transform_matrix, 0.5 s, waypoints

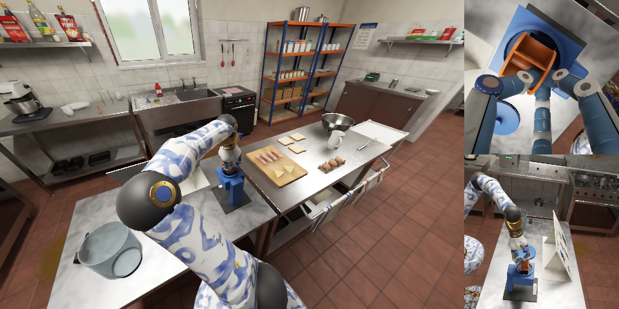R 481 -153 237, 21 -20 -96, -98 -4 -20, 0, tips 0 -9 145, 4 5 146, -6 5 146. Base. Camera 16 108 714, 69 -39 -61, -49 -87 0
matrix: -0.006 -0.978 0.206 0.481 -0.980 -0.036 -0.197 -0.153 0.200 -0.203 -0.958 0.237; gripper: 0.000; thumb: 0.000 -0.009 0.145; index: 0.004 0.005 0.146; middle: -0.006 0.005 0.146
base: 0.000 0.000 0.000

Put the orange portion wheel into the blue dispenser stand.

matrix: -0.027 -0.953 0.301 0.478 -0.979 -0.036 -0.201 -0.153 0.202 -0.300 -0.932 0.242; gripper: 0.028; thumb: 0.000 0.013 0.131; index: -0.024 -0.014 0.120; middle: 0.022 -0.013 0.120
